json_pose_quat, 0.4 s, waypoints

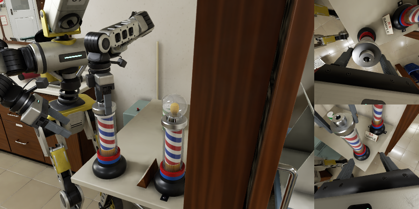R 446 -189 1036, 24 66 -71, 94 -34 1, 76. L 438 -51 1061, 0 0 -100, 98 -20 0, 79. Base. Camera 1098 -396 1399, -68 60 -42, 66 75 0
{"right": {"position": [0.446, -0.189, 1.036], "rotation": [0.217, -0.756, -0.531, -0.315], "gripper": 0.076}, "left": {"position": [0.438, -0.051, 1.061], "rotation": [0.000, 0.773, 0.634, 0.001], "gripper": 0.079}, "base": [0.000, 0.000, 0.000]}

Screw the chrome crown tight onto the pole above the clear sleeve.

{"right": {"position": [0.446, -0.189, 1.037]}, "left": {"position": [0.438, -0.050, 1.056], "rotation": [0.001, 0.773, 0.634, 0.000], "gripper": 0.071}}
